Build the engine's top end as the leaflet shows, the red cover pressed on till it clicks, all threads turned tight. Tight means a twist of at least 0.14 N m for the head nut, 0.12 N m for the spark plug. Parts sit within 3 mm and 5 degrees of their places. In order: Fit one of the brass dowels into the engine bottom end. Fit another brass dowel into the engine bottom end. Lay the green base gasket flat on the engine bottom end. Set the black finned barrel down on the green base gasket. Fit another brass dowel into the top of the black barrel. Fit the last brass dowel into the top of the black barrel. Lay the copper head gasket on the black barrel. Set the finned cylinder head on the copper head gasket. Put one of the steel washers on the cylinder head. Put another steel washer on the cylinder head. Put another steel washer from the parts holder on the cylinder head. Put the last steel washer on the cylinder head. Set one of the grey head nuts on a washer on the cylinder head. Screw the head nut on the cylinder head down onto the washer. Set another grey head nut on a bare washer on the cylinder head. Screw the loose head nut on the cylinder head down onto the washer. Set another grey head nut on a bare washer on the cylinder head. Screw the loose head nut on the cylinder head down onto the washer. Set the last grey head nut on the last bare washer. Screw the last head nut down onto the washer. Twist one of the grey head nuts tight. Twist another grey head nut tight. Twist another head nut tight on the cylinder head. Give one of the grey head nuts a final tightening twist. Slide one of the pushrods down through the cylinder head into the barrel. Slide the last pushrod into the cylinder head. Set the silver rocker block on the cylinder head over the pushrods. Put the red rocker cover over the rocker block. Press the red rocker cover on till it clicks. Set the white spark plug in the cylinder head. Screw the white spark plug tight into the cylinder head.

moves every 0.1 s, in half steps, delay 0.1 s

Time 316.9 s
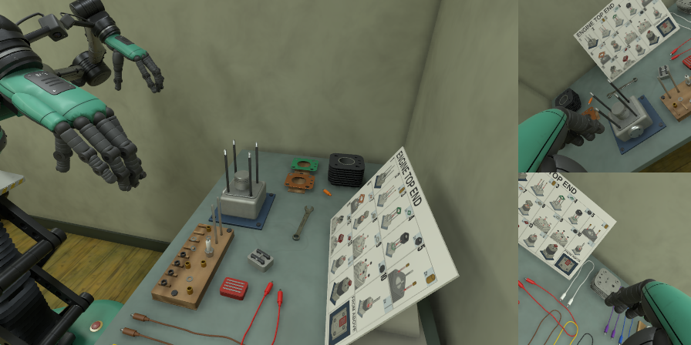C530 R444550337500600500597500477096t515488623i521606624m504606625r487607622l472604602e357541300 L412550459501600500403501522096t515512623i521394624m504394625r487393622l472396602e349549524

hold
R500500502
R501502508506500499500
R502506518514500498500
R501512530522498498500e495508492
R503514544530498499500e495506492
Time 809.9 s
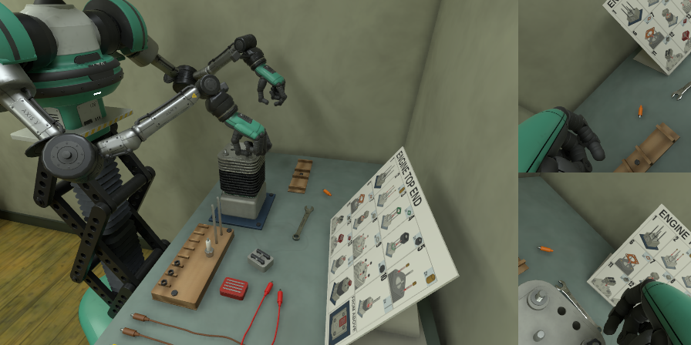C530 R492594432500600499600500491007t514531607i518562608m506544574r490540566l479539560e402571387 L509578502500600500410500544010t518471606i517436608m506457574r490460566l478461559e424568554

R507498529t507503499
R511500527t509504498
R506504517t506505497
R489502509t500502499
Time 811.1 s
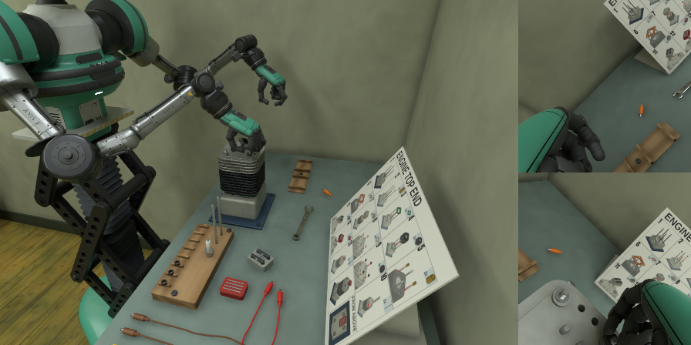C530 R489594437500600500600500493007t518532606i518563608m506544574r490540566l479539560e401572387 L509578503500600499410500544010t518471606i517436608m506457574r490460566l478461559e424568554

R493502471
R490502481i500497499
R501502488
R515498490i500498499
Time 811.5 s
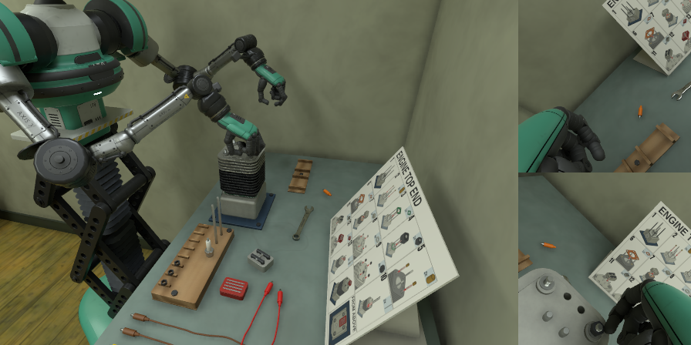C530 R488594431500600500600500492007t518531606i518563608m506544574r490540566l479539560e399572385 L509578502500600500410500544010t518471606i517436608m506457574r490460566l478461559e424568554

R528498495
R530500501i500501500
R521500506i500501500
R503500510
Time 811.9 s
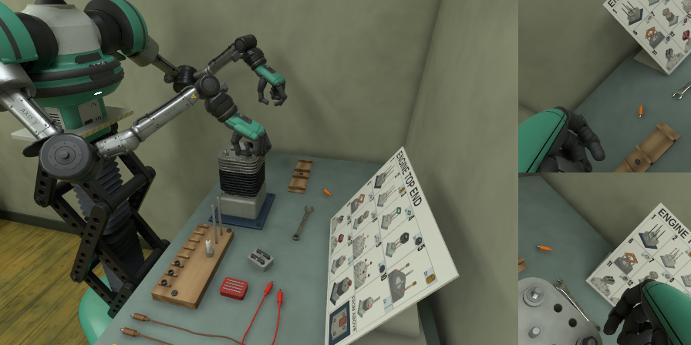C530 R493594431499600500600501492007t517531607i518563608m506544574r490540566l479539560e402570386 L509578503500600500410500544010t518471606i517436608m506457574r490460566l478461559e424568554

R496498515
R494500521
R499498524
R501500528t505499500
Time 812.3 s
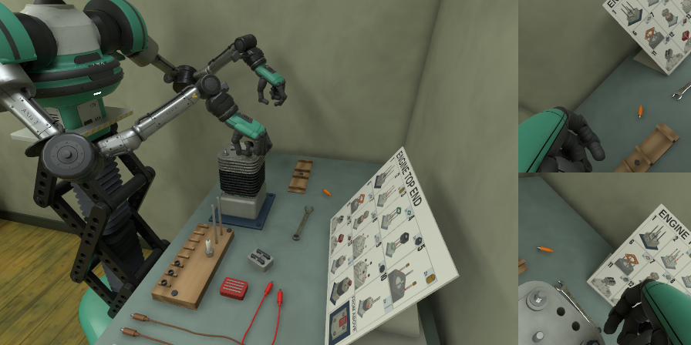C530 R493594432500600499600500491006t513532606i518563608m506544574r490540566l479539560e402570387 L509578502500600500410500544010t518471606i517436608m506457574r490460566l478461559e424568554

R505500530
R507500529t510499500
R500500532t512500500
R486500534t514500500
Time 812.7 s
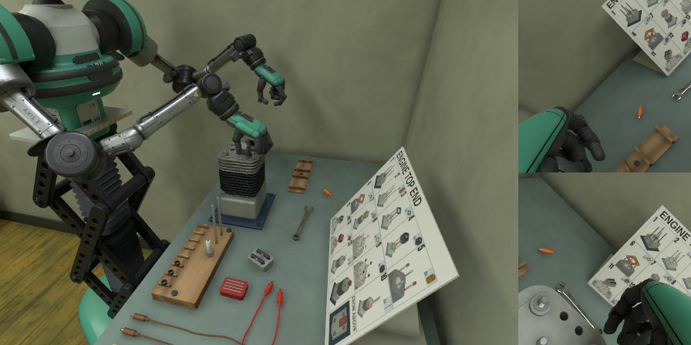C530 R493594433499600499600500491008t509531607i518563608m506544574r490540566l479539560e404570389 L508578501500600500410500544010t518471606i517436608m506457574r490460566l478461559e424568554

R473502533t516501499
R470500521t516502498
R479500496t500501499
R492498485t494500500
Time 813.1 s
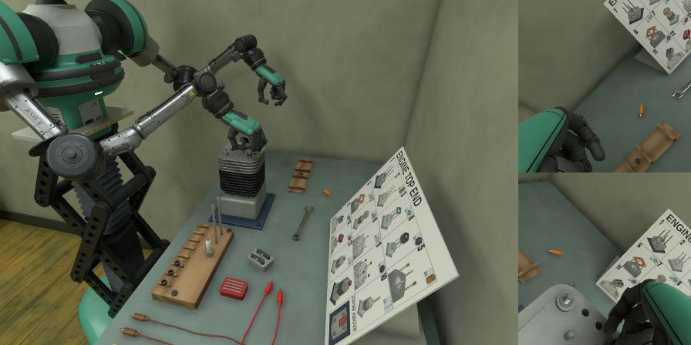C530 R489594439500600500600500492007t525531606i518563608m506544574r490540566l479539560e402572389 L509578504500600499410500544010t518471606i517436608m506457574r490460566l478461559e424568554

R502500482
R504500483
R502500478i499500500
R499500470
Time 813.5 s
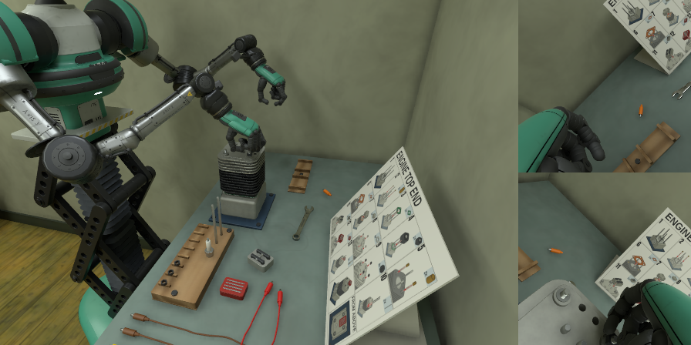C530 R489594437500600500600500493007t518531606i519563607m506544574r490540566l479539560e401572388 L509578503500600499410500544010t518471606i517436608m506457574r490460566l478461559e424568554

R495500468t499500500
R489500475i500496499
R498500486
R515500492i500498500
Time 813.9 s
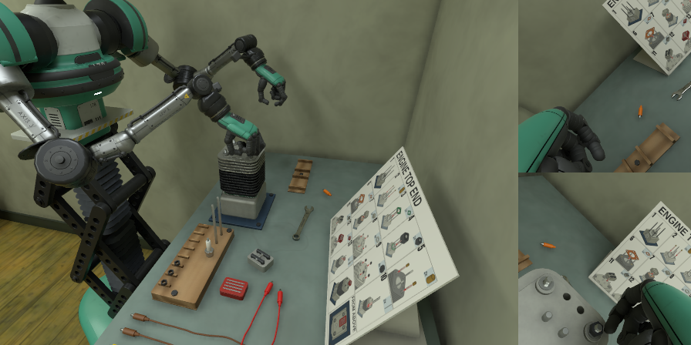C530 R488594431500600500600500492007t517531606i518563608m506544574r490540566l479539560e399572385 L509578502500600500410500544010t518471606i517436608m506457574r490460566l478461559e424568554

R528500497
R532500502i500501500
R521498506
R503498508
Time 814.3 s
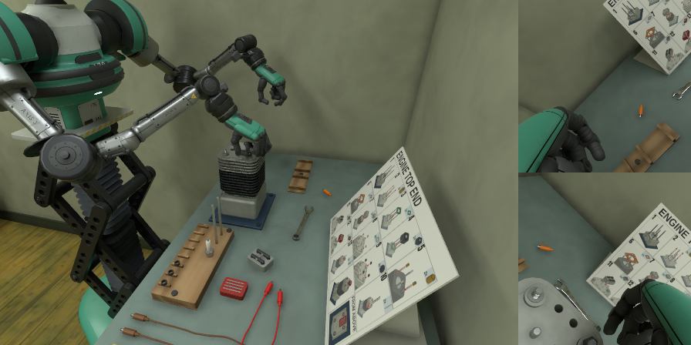C530 R493594431499600499600501492007t516531606i518563608m506544574r490540566l479539560e402571386 L509578503500600499410500544010t518471606i517436608m506457574r490460566l478461559e424568554

R496498515
R494498521t502501500
R499500524
R501500526t505500500
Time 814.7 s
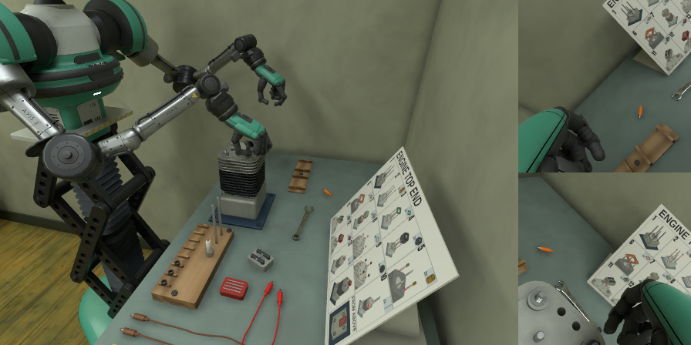C530 R492594432500600499600500491007t513531606i518563608m506544574r490540566l479539560e402570387 L509578502500600500410500544010t518471606i517436608m506457574r490460566l478461559e424568554

R505500528t507501500e511494509
R511500527t509502499
R506502517t506503498
R487502511t501502498
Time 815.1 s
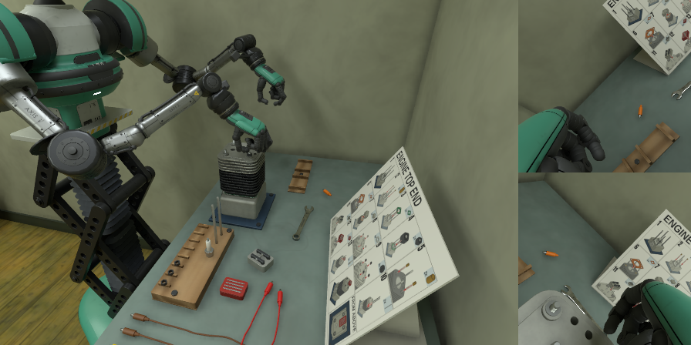C530 R493594437500600500600500492007t520531607i518563608m506544574r490540566l479539560e404570389 L508578503500600500410500544010t518471606i517436608m506457574r490460566l478461559e424568554

R472500503t498500500
R467498494t497500500
R477498490
R493500491
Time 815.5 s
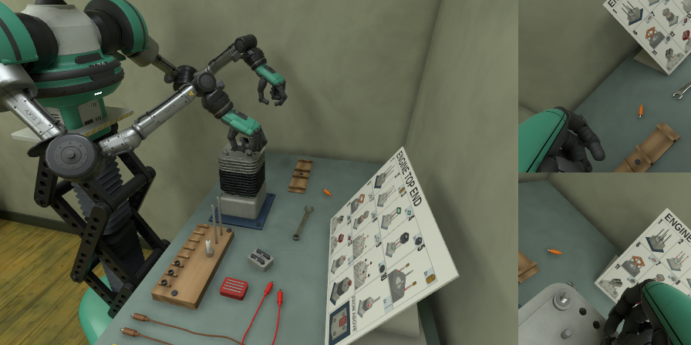C530 R488594437500600500600500492007t518532606i518563608m506544574r490540566l479539560e402571388 L509578502500600500410500544010t518471606i517436608m506457574r490460566l478461559e424568554

R503500492i500499500
hold
R501500492
Ri499500500
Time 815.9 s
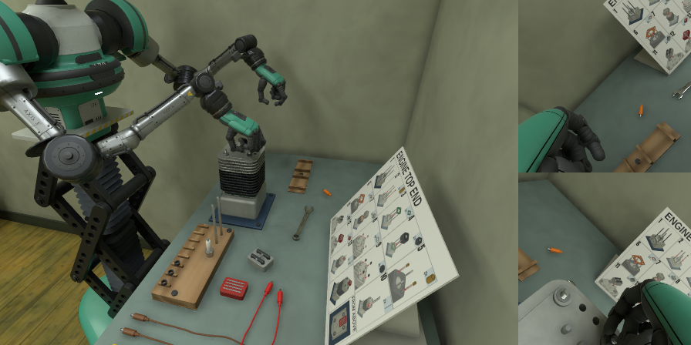C530 R488594437500600500600500492006t518532606i518562607m506544574r490540566l479539560e401572387 L509578503500600499410500544010t518471606i517436608m506457574r490460566l478461559e424568554

hold
R501500488
R502500482
R501500474
R498498468i499500501
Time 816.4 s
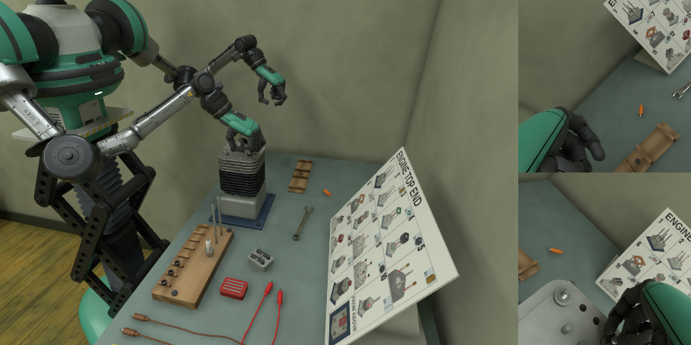C530 R489594437500600500600500493006t518532606i518562607m506544574r490540566l479539560e401572387 L509578503500600499410500544010t518471606i517436608m506457574r490460566l478461559e424568554

R496498464
R494500460i499500501
R503502457
R517502452
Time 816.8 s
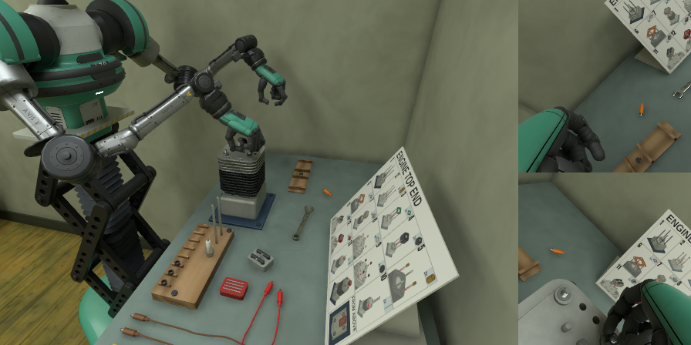C530 R488594437500600500600500494007t518532606i519564609m506544574r490540566l479539560e400572386 L509578504500600499410500544010t518471606i517436608m506457574r490460566l478461559e424568554

R527502453
R528502465i498498499
R518500500i500500499
R506498515
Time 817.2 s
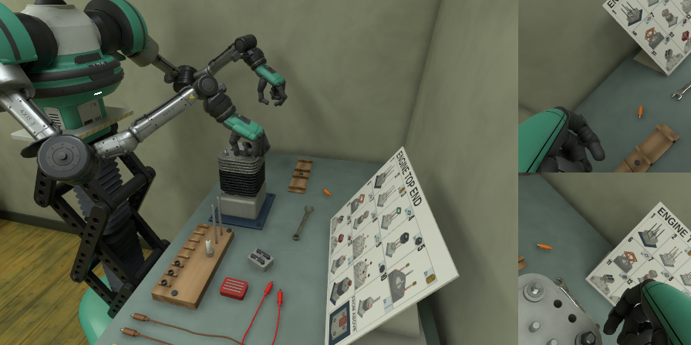C530 R492594430499600500600501492006t518532606i518563609m506544574r490540566l479539560e401570385 L509578501500600500410500544010t518471606i517436608m506457574r490460566l478461559e424568554

R496498523
R496498521
R496498523
R499498526t505499501
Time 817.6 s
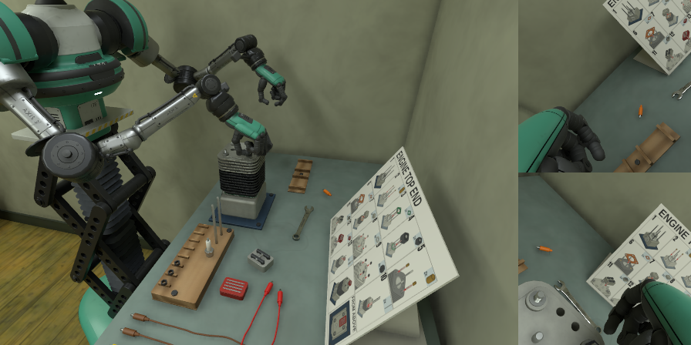C530 R493594432499600499600500491006t513532606i518563608m506544574r490540566l479539560e402570387 L509578502500600500410500544010t518471606i517436608m506457574r490460566l478461559e424568554

R503498530t507498501
R505498532t510498501
R498500532t512499501
R484500534t514499500
